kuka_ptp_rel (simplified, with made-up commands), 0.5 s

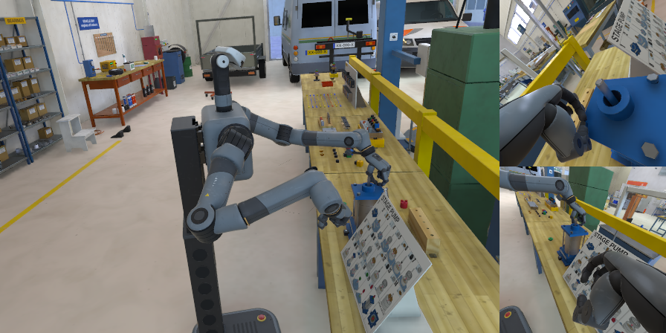R joints -36 48 41 131 100 -81 -12, 330 -382 283, -17 38 -91, 91 42 1, 11, tips 17 28 107, 26 65 108, 6 44 75, -13 40 67. L joints 55 22 -47 73 60 -56 -10, 677 -41 219, 3 -6 -100, -55 83 -7, 1, tips 18 -32 108, 25 -56 110, 6 -44 64, -13 -42 57. Torso joints 802. Base. Camera -33 -1383 933, 11 92 -38, 99 -15 -7

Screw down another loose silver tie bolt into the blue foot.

R: PTP_REL {A1 -0.08, A2 -0.08, A3 0.09, A4 0.05, A5 0.03, A6 -0.02, A7 -0.06}
R: GRIP(11.0)
L: PTP_REL {A1 0.37, A2 1.02, A3 0.74, A4 2.11, A5 0.10, A6 -1.67, A7 1.08}
L: GRIP(7.1)
L: SET_thumb({thumb_x -2.0, thumb_y 21.0, thumb_z 8.7})
L: SET_index({index_x 2.1, index_y -19.9, index_z 10.1})
L: SET_middle({middle_x 0.0, middle_y 0.0, middle_z 3.4})
L: SET_ring({ring_x -0.1, ring_y 0.9, ring_z 2.5})
